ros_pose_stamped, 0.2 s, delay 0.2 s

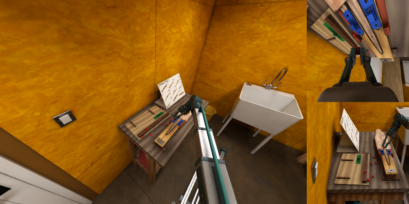R 604 483 147, -25 48 -84, -54 -79 -29, 11. Base. Camera 20 226 788, 60 51 -62, 65 -76 0
pose: {position: {x: 0.6038, y: 0.4834, z: 0.1472}, orientation: {x: -0.927, y: 0.252, z: 0.190, w: 0.205}}
gripper: {position: 0.0112}
base: {forward: 0.0000, left: 0.0000, turn_left: 0.000}

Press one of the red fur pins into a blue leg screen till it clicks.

pose: {position: {x: 0.6689, y: 0.4375, z: 0.1285}, orientation: {x: -0.790, y: 0.339, z: 0.452, w: 0.237}}
gripper: {position: 0.0001}
